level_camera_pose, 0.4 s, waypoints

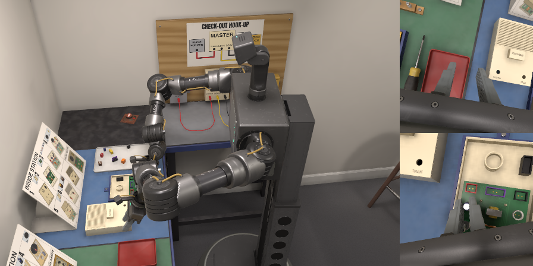R -273 1337 1257, -44 86 -25, -49 0 87, 11. L -278 1228 967, -47 88 -6, -13 0 99, 36. Base. Camera 1382, 0 63 78, 100 0 0
R432834564456586475451500587011 L431807492453588494487500599036 B500500500

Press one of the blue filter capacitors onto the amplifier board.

R432836564456586475451500587000
